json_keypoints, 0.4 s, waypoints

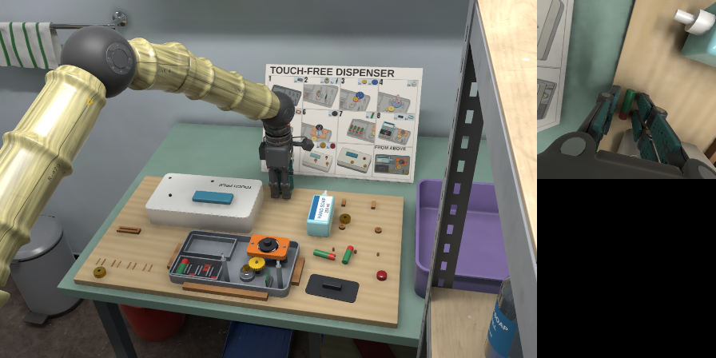R 823 -639 40, 0 0 -100, -99 16 0, 30. Base. Camera -252 -736 866, 80 10 -59, 6 -99 -8
{"arm": {"points": [822.7, -639.8, 159.7, 847.8, -643.3, 39.8, 798.4, -635.2, 39.6]}, "base": [0.0, 0.0, 0.000]}

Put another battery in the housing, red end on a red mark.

{"arm": {"points": [822.7, -639.5, 159.9, 835.9, -641.1, 40.0, 810.2, -636.7, 39.9]}}
